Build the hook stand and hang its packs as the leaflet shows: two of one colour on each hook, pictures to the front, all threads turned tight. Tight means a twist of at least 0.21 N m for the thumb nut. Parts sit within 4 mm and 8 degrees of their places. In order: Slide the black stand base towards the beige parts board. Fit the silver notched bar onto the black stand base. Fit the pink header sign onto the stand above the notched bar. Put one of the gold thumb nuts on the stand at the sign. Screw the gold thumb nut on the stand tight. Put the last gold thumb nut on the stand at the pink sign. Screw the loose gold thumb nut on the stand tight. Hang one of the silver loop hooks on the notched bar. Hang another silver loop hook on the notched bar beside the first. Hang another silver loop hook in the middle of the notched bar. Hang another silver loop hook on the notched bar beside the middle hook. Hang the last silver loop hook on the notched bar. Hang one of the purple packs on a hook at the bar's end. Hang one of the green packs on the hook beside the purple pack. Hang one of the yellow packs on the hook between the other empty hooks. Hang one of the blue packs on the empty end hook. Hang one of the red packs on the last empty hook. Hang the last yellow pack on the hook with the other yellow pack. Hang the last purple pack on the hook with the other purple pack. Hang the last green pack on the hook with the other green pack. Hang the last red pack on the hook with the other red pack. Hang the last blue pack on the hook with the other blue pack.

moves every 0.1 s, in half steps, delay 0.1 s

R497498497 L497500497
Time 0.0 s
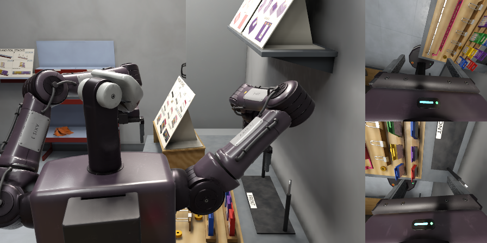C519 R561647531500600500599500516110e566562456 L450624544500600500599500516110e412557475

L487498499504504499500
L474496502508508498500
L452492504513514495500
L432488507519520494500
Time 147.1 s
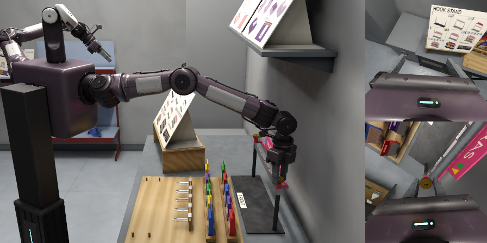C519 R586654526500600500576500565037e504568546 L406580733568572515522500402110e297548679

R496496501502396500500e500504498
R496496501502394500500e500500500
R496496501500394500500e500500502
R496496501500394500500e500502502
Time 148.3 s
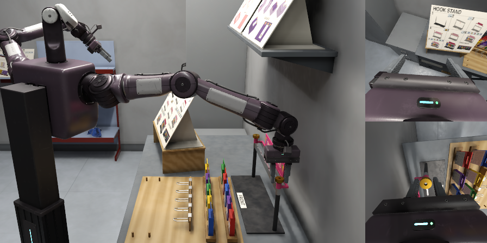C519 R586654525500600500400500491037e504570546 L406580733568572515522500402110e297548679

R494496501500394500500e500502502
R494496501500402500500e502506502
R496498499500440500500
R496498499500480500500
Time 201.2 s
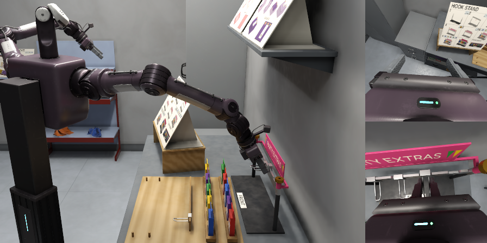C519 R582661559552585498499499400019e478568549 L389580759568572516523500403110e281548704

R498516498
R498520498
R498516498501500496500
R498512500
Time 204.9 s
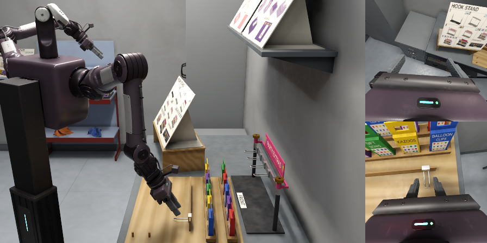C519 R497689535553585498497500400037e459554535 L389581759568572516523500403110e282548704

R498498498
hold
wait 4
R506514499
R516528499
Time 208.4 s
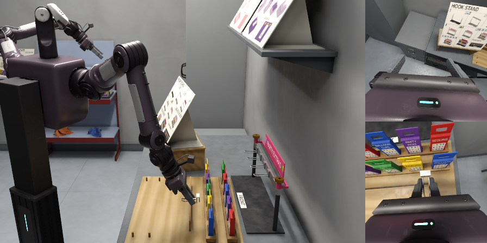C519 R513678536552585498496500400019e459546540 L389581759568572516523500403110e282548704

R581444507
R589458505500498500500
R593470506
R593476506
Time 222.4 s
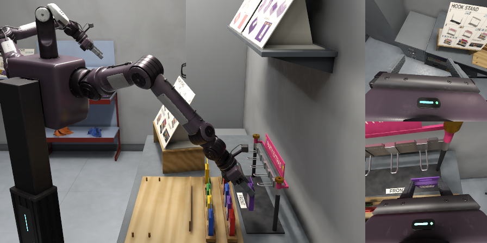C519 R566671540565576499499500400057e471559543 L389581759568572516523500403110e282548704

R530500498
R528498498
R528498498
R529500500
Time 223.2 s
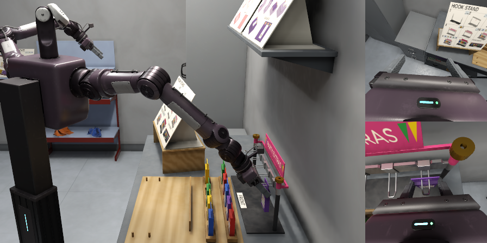C519 R580672540565576500500500400057e477569547 L389581759568572516523500403110e281548704

hold
R498496498
hold
R496498501500500500510
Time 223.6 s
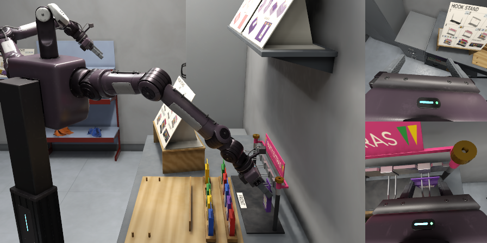C519 R581672540565576500500500400057e477571547 L389581759568572516523500403110e281548704

R498498500500500500506
R498498498
hold
hold
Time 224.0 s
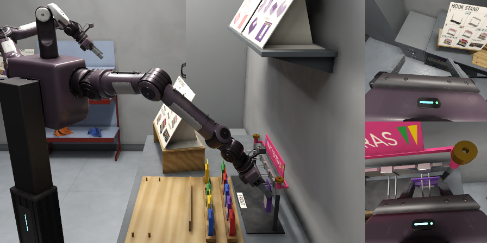C519 R581673541565576500500500400065e477571547 L390581759568572516523500403110e281548704

hold
R496494499
R488480501
R480464500
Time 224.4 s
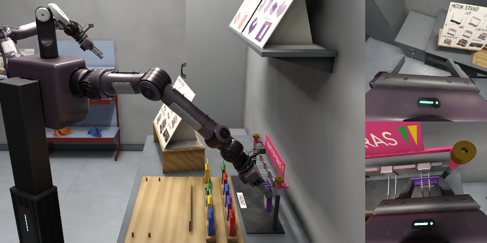C519 R581672541565576500500500400063e477571547 L389581759568572516523500403110e281548704

R469448499
R461442500500500500511
R458448505
R454464512
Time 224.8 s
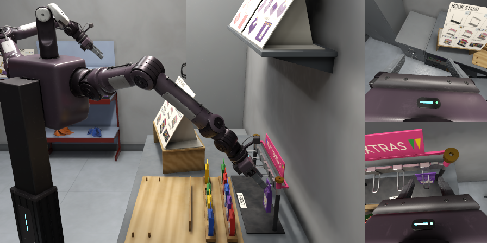C519 R574661541565576499500499400063e472560544 L389581759568572516523500403110e281548704

R438482524e472454496
R420496536502502500500e471454496
R407506541
R403512544
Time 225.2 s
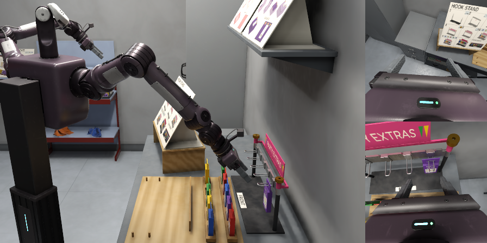C519 R560658547565576499499500400074e465549542 L390580759568572516523500403110e282548704

R405520545500502500500
R408528547
R412532546500502502500
R414534545
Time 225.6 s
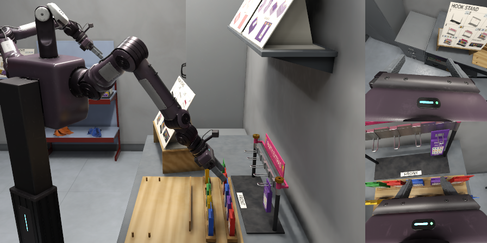C519 R541662555565576498498500400074e459544541 L389581759568572516523500403110e281548704

R418540544
R425542541
R445534530500502500500
R465524518
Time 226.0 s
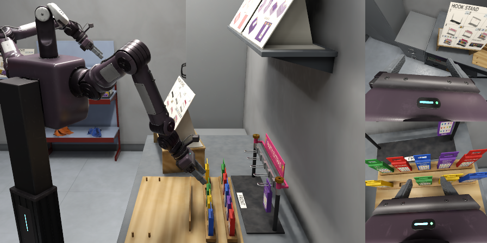C519 R522672566565576498497500400074e461546540 L389581759568572516523500403110e282548704

R482512510
hold
hold
hold
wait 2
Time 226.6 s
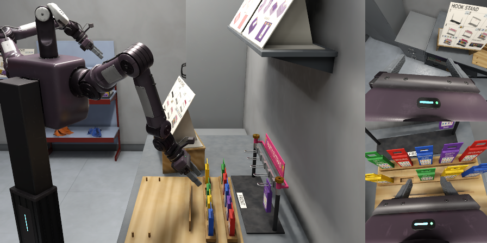C519 R519674568565576498496500400074e463549541 L389581759568572516523500403110e282548704

R500500498
hold
hold
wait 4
R510514498
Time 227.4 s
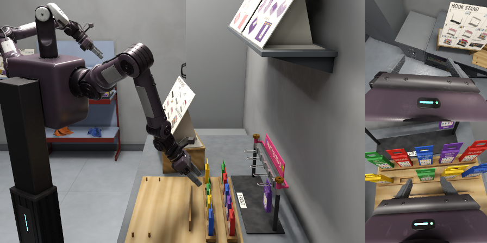C519 R519675568565576498496500400074e463549541 L389581759568572516523500403110e282548704

R522528497
R530538498500500502500
R534542497
R528534498
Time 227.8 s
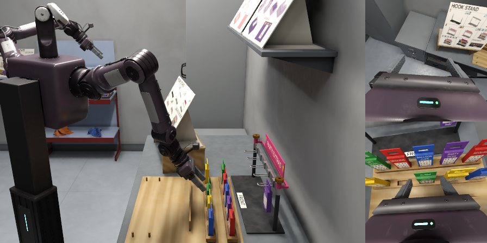C519 R524681568564577498496500400074e467554541 L389581759568572516523500403110e282548704

R516522499
R506508499
hold
hold
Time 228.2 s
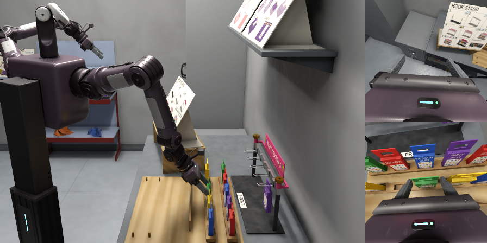C519 R528686567564577498497500400074e471560543 L390581759568572516523500403110e281548704

R498498500500500500480
hold
hold
hold
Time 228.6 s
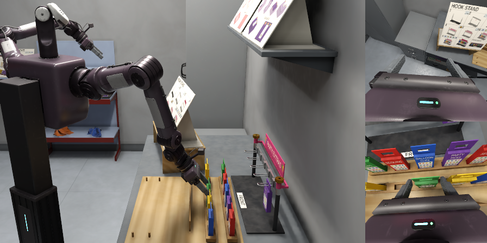C519 R528686568564577498497500400074e471560543 L389581759568572516523500403110e281548704

R498498498
hold
hold
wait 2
R498498498
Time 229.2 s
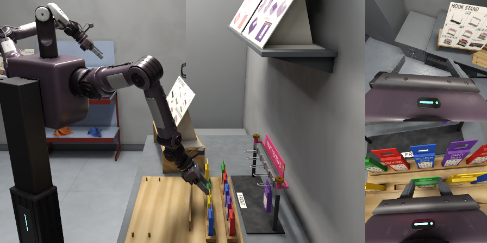C519 R528686568564577498497500400057e471560543 L389581759568572516523500403110e281548704

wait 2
R498482498
R498460498
R502436498
R505416497
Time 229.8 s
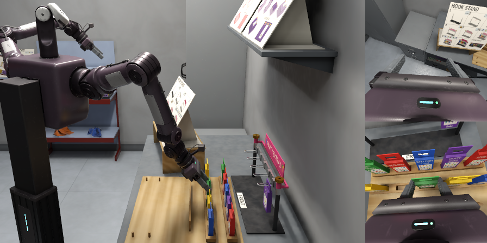C519 R529680567564577498496500400057e469556542 L390581759568572516523500403110e281548704

R515406493500498500500e450438495
R527406490
R544414486500498500500
R562426484
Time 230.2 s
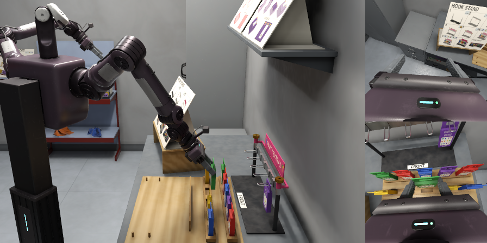C519 R534660566564577498498500400057e458544540 L389581759568572516523500403110e282548704

R575454480
R585480477
R585516477500498498500
R575546480
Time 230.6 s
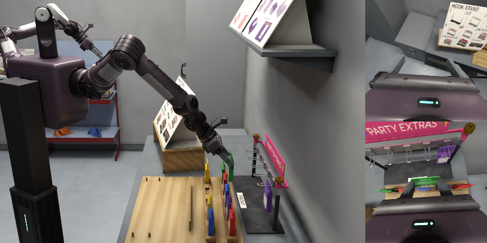C519 R551653562564577499498500400057e457543540 L389581759568572516523500403110e282548704

R556566484500498500500
R536572488
R519558494
R508538498500500498500
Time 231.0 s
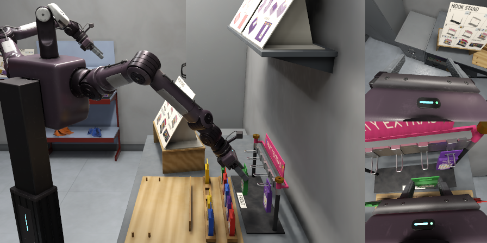C519 R563667559563577500499500400057e469556543 L390581759568572516523500403110e282548704

R502516500
R498504498
hold
hold
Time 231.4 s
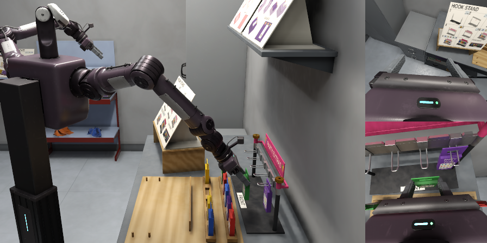C519 R564671559564577499500500400057e472560544 L389581759568572516523500403110e281548704

hold
hold
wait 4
R496496499
hold
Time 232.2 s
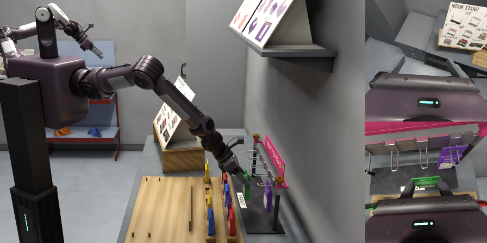C519 R564671559564577499500500400057e472560544 L389581759568572516523500403110e281548704

hold
hold
R512498499500500498500
R527498500
R529498500500500498500
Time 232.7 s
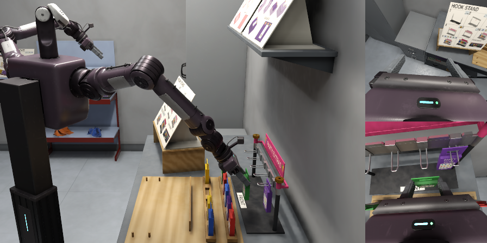C519 R565671559564577499499500400057e472560544 L389581759568572516523500403110e281548704

R527498500
R528498498
R528500498
R528500498
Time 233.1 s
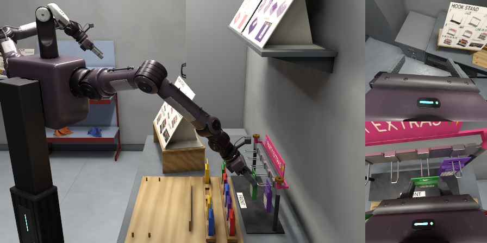C519 R572671559565576499500499400057e475564545 L390581759568572516523500403110e281548704

R529500500
R527500500
R520502500
R510500498
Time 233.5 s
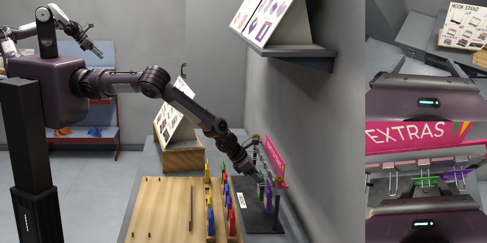C519 R579672559565576499500499400057e477569547 L389581759568572516523500403110e281548704

R502498498
hold
hold
R496498499500500500510
